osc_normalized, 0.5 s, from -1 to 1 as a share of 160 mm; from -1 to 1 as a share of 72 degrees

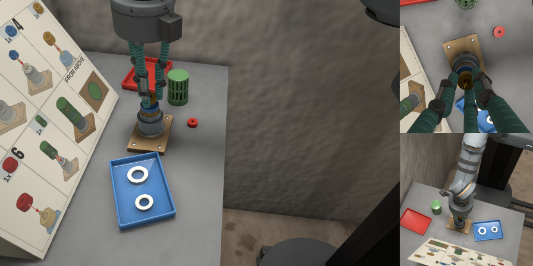R 559 -118 114, 0 0 -100, -89 -45 0, 26. Base. Camera 438 352 485, 2 -71 -70, -99 -9 7

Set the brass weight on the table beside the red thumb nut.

[-0.003, 0.000, 0.145, 0.000, 0.000, 0.000, 0.75, 0.000, 0.000, 0.000]
